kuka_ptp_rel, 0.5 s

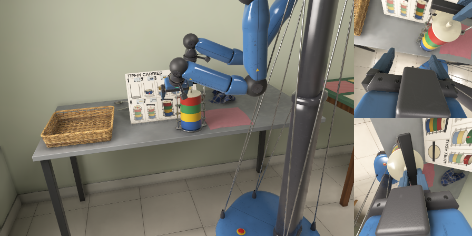R joints -46 23 90 -12 -112 -10, 453 101 262, 15 -13 -98, 75 -63 20, 23. L joints 37 -12 124 39 -98 -65, 406 288 257, 50 -40 -77, -63 -78 0, 94. Torso joints 843. Base. Camera -415 1242 715, 59 -69 -42, -77 -63 -4

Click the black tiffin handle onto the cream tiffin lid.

R: PTP_REL {A1 -0.88, A2 0.00, A3 0.10, A4 -0.04, A5 -0.27, A6 0.83}
R: GRIP(0.4)
